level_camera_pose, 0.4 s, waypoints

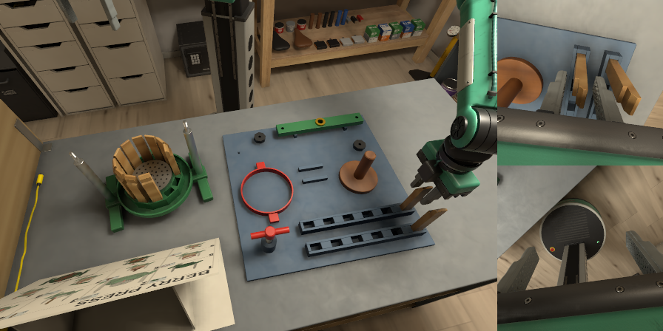R -376 354 666, 0 100 0, -95 0 30, 110. L 383 568 313, 0 100 1, 18 1 -98, 34. Base. Camera 684, -1 83 56, 100 2 0
R406588417500600500405500530110 L596642328500600501518501402034 B500500500

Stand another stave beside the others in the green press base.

L596642328500600501518501402007
